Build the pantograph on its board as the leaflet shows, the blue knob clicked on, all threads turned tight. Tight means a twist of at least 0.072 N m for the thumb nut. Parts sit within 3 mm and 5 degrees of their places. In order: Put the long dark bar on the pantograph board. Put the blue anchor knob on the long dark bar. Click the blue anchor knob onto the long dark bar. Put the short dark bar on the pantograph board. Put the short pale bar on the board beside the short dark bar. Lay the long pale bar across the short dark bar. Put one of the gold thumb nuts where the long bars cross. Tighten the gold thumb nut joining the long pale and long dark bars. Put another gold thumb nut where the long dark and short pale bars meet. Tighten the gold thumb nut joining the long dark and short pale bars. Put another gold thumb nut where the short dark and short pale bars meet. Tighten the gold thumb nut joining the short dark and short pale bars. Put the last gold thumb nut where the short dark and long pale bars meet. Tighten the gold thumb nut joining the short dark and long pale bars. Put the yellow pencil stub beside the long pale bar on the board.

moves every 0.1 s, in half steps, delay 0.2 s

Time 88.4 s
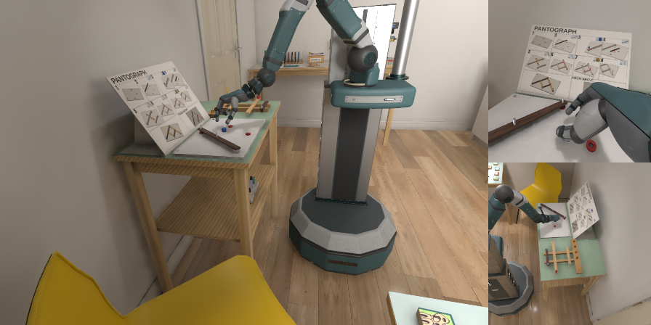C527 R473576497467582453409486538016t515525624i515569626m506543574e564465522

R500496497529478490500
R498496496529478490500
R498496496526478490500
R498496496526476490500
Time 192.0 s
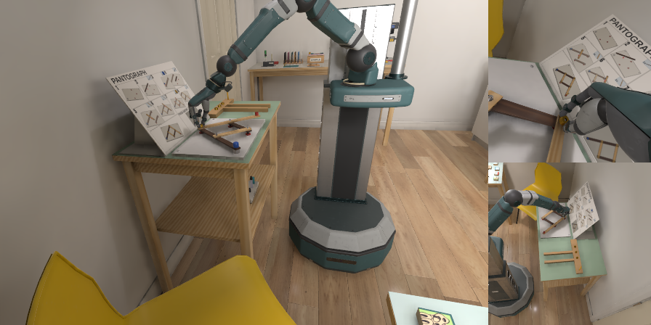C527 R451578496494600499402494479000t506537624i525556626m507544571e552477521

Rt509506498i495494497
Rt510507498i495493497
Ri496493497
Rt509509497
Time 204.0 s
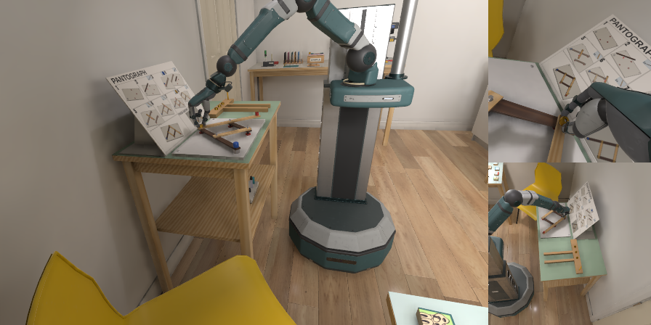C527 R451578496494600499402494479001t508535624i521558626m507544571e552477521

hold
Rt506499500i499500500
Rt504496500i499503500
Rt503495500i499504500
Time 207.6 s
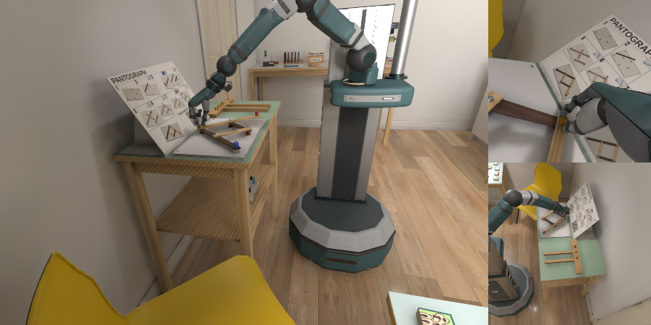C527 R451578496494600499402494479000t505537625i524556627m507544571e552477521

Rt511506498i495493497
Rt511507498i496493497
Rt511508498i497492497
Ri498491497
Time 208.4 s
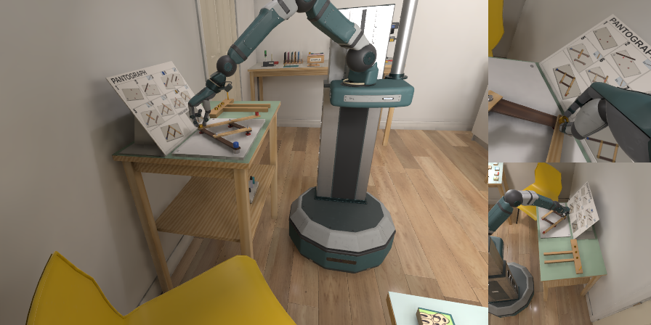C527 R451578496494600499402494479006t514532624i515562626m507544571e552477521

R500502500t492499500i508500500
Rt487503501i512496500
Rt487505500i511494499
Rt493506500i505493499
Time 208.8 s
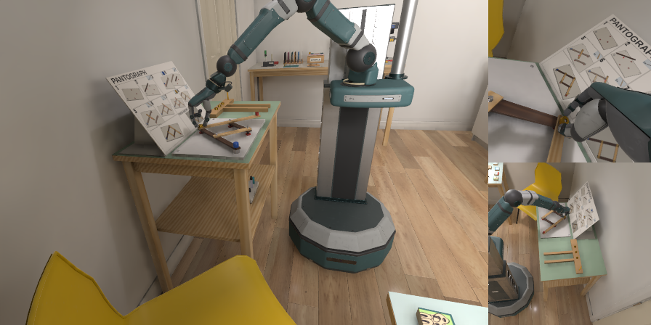C527 R451578496494600499402494479007t510531624i523563626m507544571e552477521

Rt501508499i499492499
Rt507510499i495490498
Rt509507499
Ri496494498
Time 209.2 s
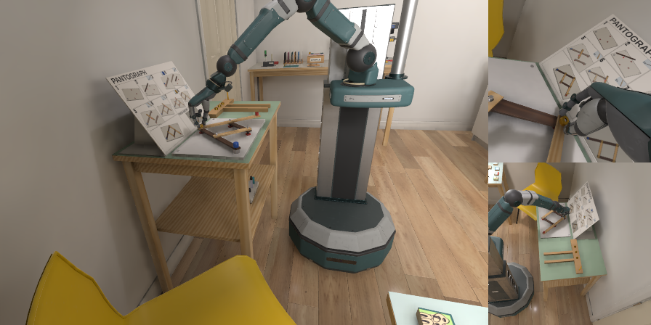C527 R451578496494600499402494479000t504537624i526555626m507544571e552477521

Rt508505499i496495498
Rt508505499
Rt510505499i496495498
Ri496494497
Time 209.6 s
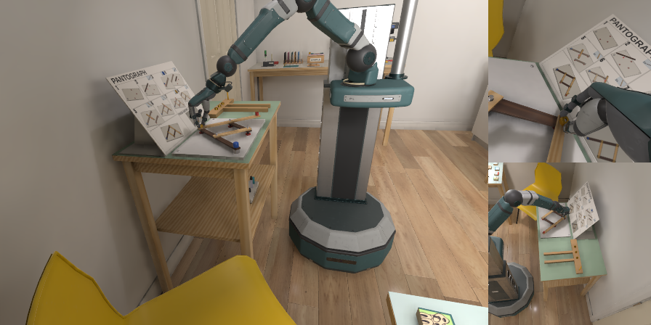C527 R451578496494600499402494479000t505537624i523556626m507544571e552477521

Rt511506498i495494497
Rt511507498
Rt512507498i497493498
Rt509507498
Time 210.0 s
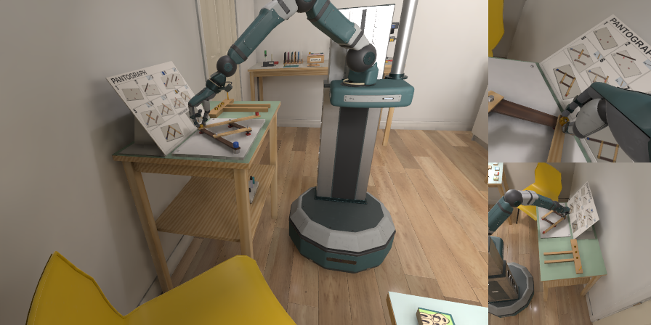C527 R451578496494600499402494479001t507535624i518559626m507544571e552477521

Rt508503499i499496498
Rt507497500i499502499
Rt506494501i499505500
Rt506495501
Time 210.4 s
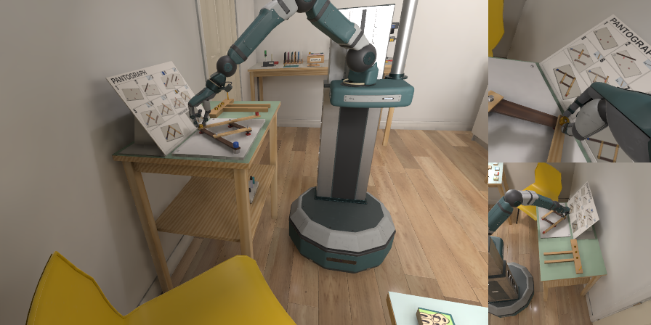C527 R451578496494600499402494479004t509533624i516560626m507544571e552477521

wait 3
Rt500499500
Rt501499500i499501499m499500502
Rm499499503
Rt502501500i500496499
Rt502504501i501495500
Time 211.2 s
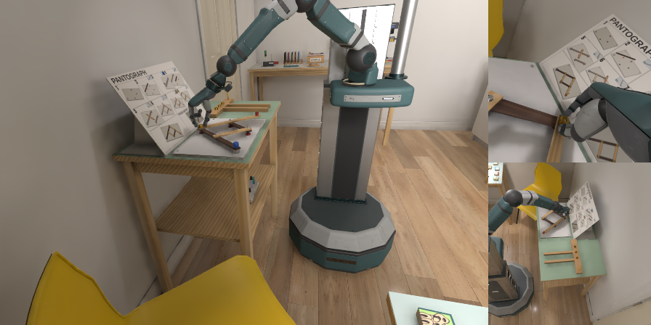C527 R451578496494600499402494479009t514530624i515564626m506544572e552477521

hold
Rt501504500i499500500
Rt501502499i500498499
Rt501507498i501491498m500500499
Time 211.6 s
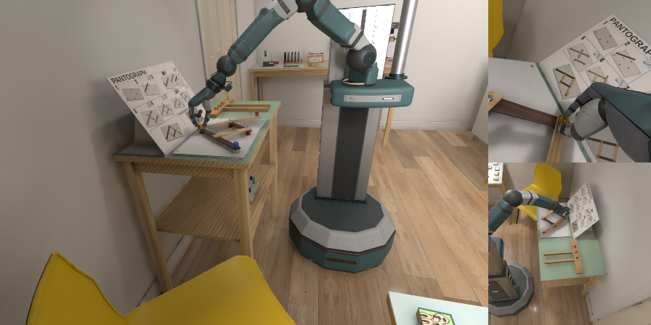C527 R451578496494600499402494479006t514532625i515563626m506543574e552477521

Rt502513496i503485495m500500497
Rt502517495i503482494
Rm500500497
Rm500500497
Rm500500497
Rm500500497
hold
Rm500500497
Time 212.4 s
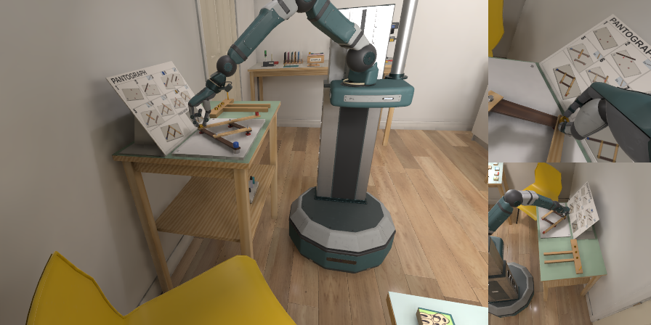C527 R451578496494600499402494479003t514533624i516560625m506544568e552477521

hold
hold
Rm500500497
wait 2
Rm500501498
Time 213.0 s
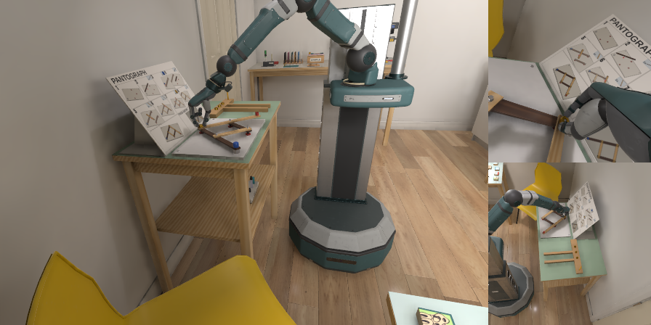C527 R451578496494600499402494479004t514533624i516560625m506544564e552477521

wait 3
Rt502513496i502488496m500500501
Rt500499500i500501500m500500502
Rt499495500i501505500m500499503
Rt495496500i504503500
Rt491499500i509500500m500500503
Rt487503500i511495500
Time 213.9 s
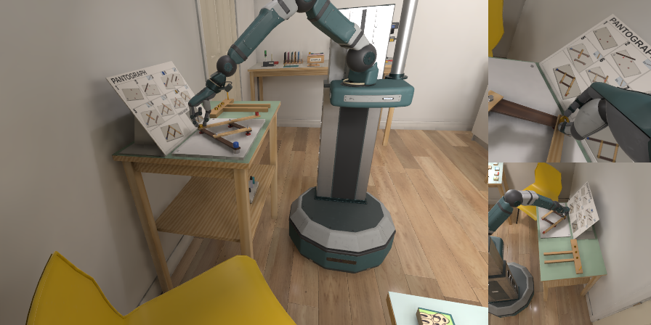C527 R451578496494600499402494479007t514531624i518564626m506544565e552477521

Rt488505500i509494500m500500502
Rt496508500i503492499
Rt506512499i496488497m500500501
Rt513515498i493484495m500500501
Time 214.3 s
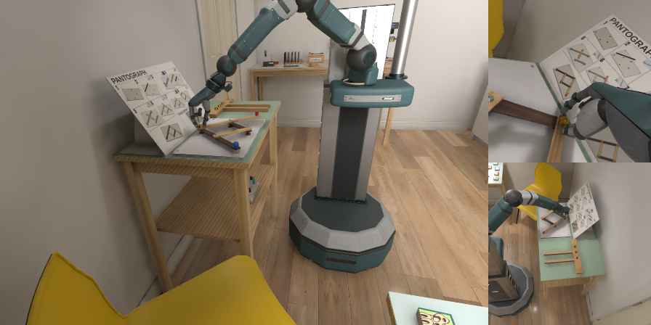C527 R451578496494600499402494479002t502534624i529559626m506544567e552477521

Rt515510499i494489496
Rm500500501
Rt514510498i495490496
Rt513511496i495490495
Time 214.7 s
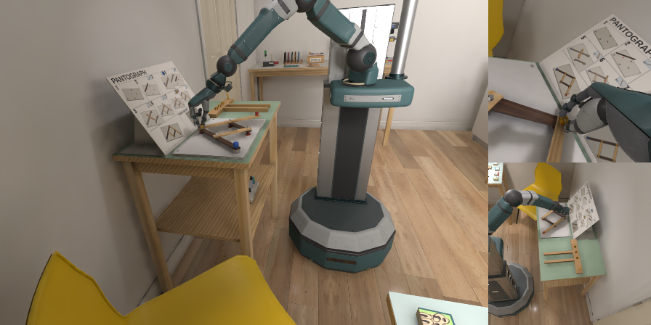C527 R451578496494600499402494479000t505538625i526554625m506544568e552477521

Rt513512495i495489494
Rt513513495
Rt513515494i496488494
Ri497488495
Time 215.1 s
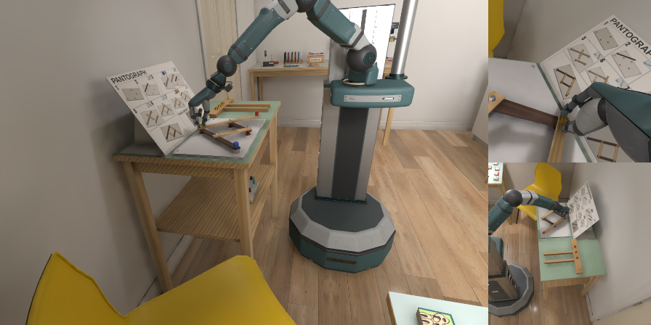C527 R452578495494600499402494479000t507536624i522555625m506544569e552477521

Rm500500501
R496502507t508498501i497504501
Rt508495501i497507501
Rt507494500i497508500
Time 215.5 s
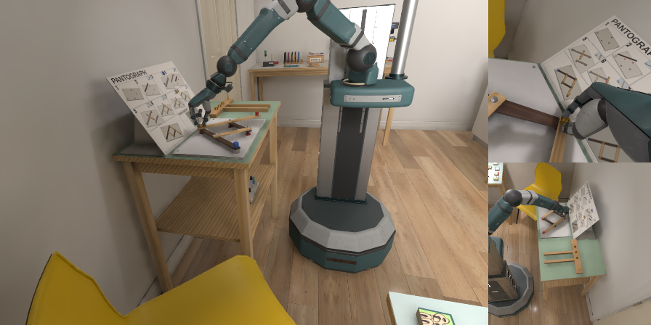C527 R452578495494600499402494479001t508535624i518557625m506544569e552477520

Rt501496500i501504500
R501502498t494498500i507501500
Rt489502501i511496500
Rt487505501i511493500
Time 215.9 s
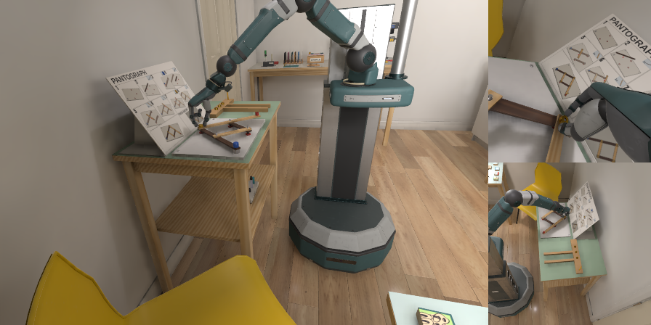C527 R451578496494600499402494479008t513531624i518565626m506544570e552477521

Rt492506500i506492499
Rt501510499i499490498
Rt511514498i494486496
Rt513515497i493485495
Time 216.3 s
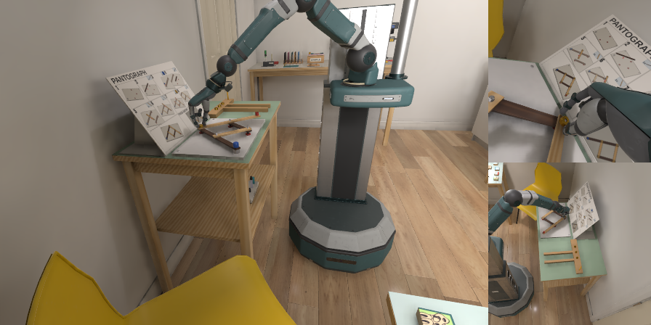C527 R451578496494600499402494479000t502536625i528558625m506544570e552477521

R498502499t514509499i495490497
Rt514509498i495491496
Rt515509497i496490495
Rt515511496i496490494
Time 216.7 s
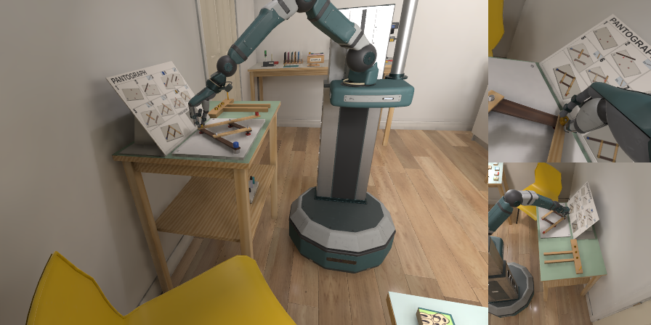C527 R451578496494600499402494479000t504538625i524554626m506544570e552477521

Rt515513495i496489494
hold
Rt512515494i496488495
R495502506t512516494
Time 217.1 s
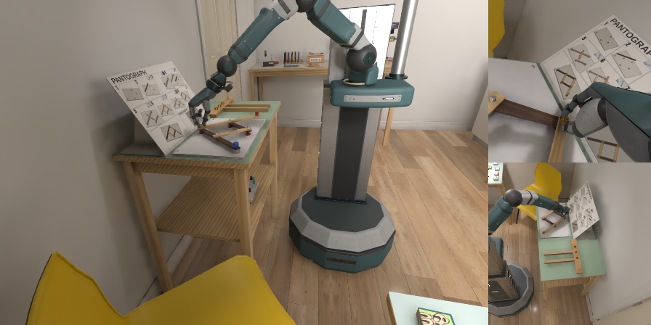C527 R452578495494600499402494479000t509536624i521555625m506544570e553477520

R496502507
Rt507497500i498506501
Rt507494501i498509501
Rt505494501i499509501
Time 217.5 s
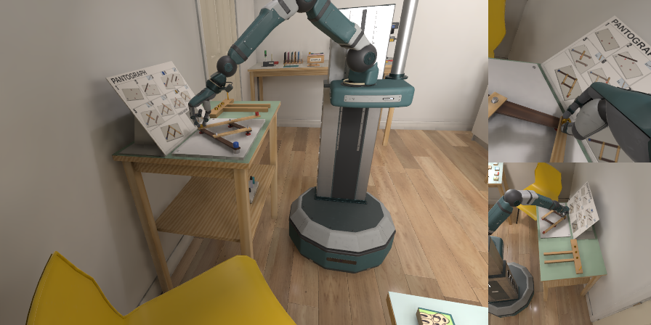C527 R452578494494600499402494479001t509534624i517557625m506544570e552477520

Rt497497500i504503500
Rt489500500i510498500
R500502500t486504500i512494500
Rt489506500i509493499
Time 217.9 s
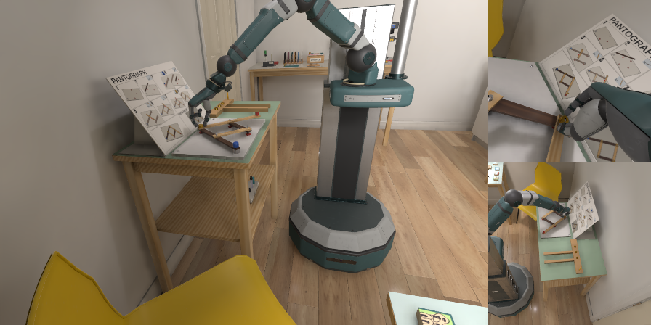C527 R451578496494600499402494480008t512531624i520564626m506544570e552477521

Rt497509500i502491499
Rt506512499i495487497
Rt512515497i492484495
Rt514509499i494490496
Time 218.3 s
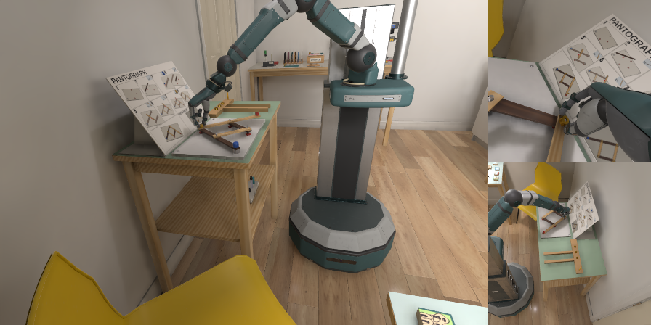C527 R451578496494600499402494479000t504538624i527554625m506544570e552477521

Rt514509498
hold
Rt515511497i496490495
Rt515512496i495489495
Rt515513495i495488494
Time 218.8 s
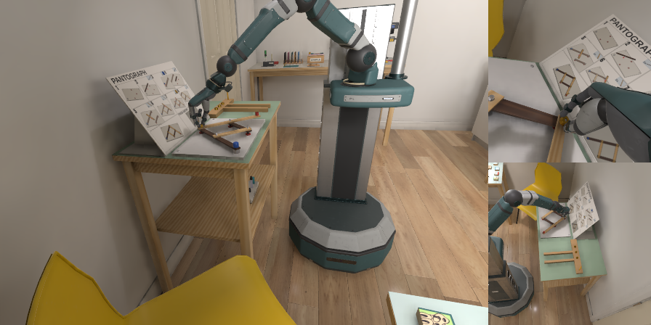C527 R451578496494600499402494479000t504538624i524555625m506544570e552477521

hold
Rt515516494
R496502507
Rt507498501i496505501
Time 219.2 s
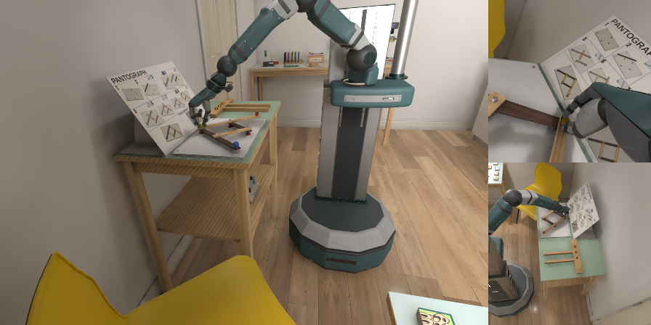C527 R452578495494600499402494479000t509535624i519556625m506544570e552477520

Rt506495501i496508501
Rt506494500i497508500
R498502506t500496500i502504500
R500502500t493499500i508500500
Rt488503500i512496500
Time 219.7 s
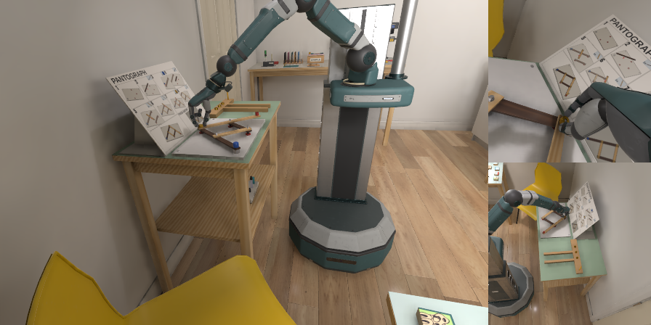C527 R451578496494600499402494479007t514531624i516564625m506544570e552477521

R500502500t487505500i511493500
Rt494507500i505492499
Rt504510500i498489498
Rt511514498i493485495
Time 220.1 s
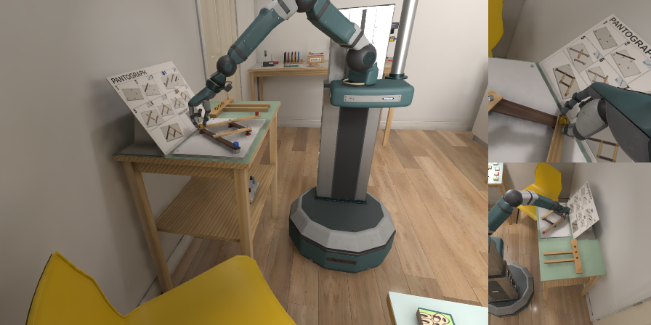C527 R451578496494600499402494479001t502535624i529558626m506544570e552477521

Rt515510499i494489496
hold
Rt514509498i495490496
Rt514510497
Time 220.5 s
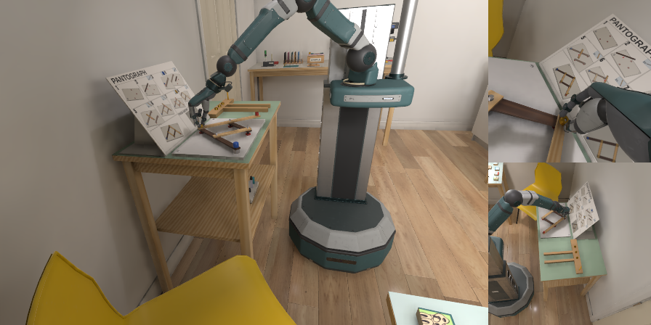C527 R451578496494600499402494479000t505538625i525554625m506544570e552477521

Rt514511496i495489495
hold
Rt516513495i496488494
Rt516515495
Ri497488494
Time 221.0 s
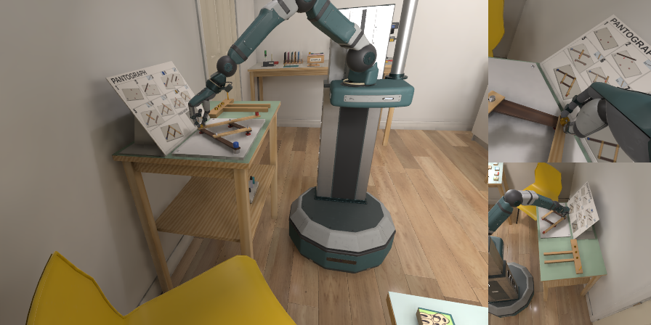C527 R452578495494600499402494479000t507536624i521555625m506544570e552477521

R496502507t507516495i498488495
Rt506509497i498494497
Rt506499499i499504500
Rt506494501i499509501
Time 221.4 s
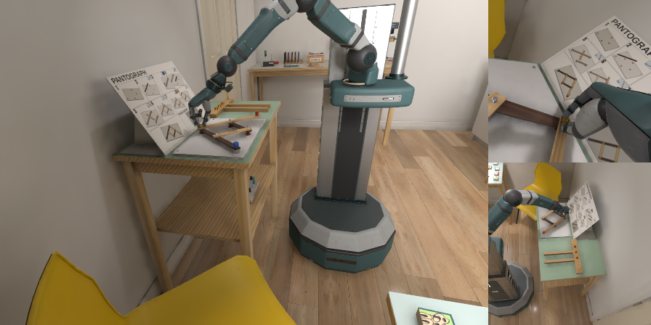C527 R452578495494600499402494479001t509534624i518557625m506544570e553477520

Rt505494501
hold
R501502498
Rt500497500
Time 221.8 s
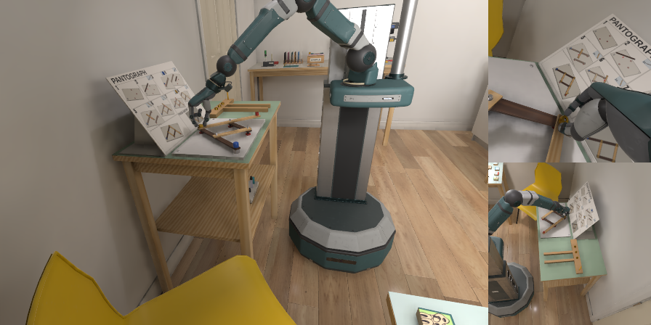C527 R451578496494600499402494480008t514531624i517565626m506544570e552477521

Rt501500500
R500502500t501498500i499500500m500500502
hold
Rt501499501i498499500m500499504
Rt501503501i499494500
Ri500494500
Rt501505500i501493500m500500501
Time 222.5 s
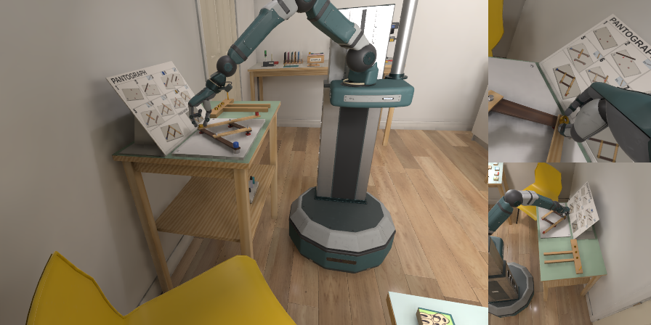C527 R451578496494600499402494479008t514531624i515565626m506544572e552477521

Rt501506499i500498499
Rt501503499i500495499
Rt502508498i502490497m500500499
Rt502513496i503484495m500500497
Rt502517494i503481493
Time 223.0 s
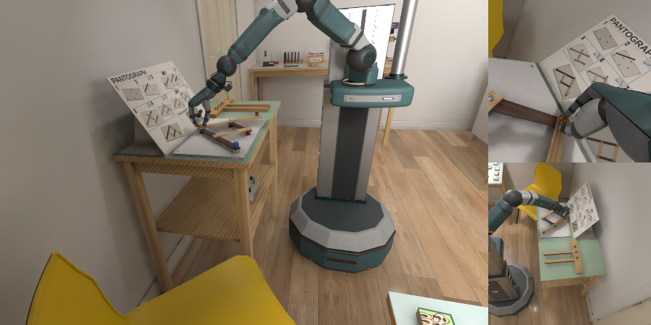C527 R451578496494600499402494479003t514533624i516560626m506543573e552477521

Rm500500497
Rt503516495m500500497
Rm500500497
Rm500500497
hold
Rm500500497
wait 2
Rm500500497
